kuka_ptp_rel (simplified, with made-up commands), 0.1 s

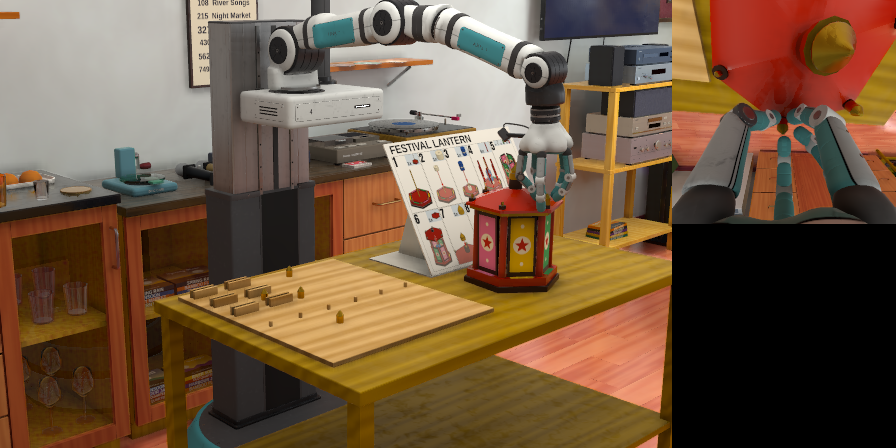R joints -2 72 36 4 70 -43, 816 43 208, 3 7 -100, 73 68 7, 25, tips 0 -20 146, 19 -7 147, 12 17 147, -12 17 146, -59 -19 155. Torso joints 826. Base. Camera 1928 -1527 605, -73 65 -24, 67 75 0

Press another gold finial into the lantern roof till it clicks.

PTP_REL {A1 0.22, A2 -1.87, A3 1.93, A4 0.01, A5 -0.05, A6 -0.22}
GRIP(24.9)
SET_little({little_x -2.8, little_y -1.2, little_z -1.1})
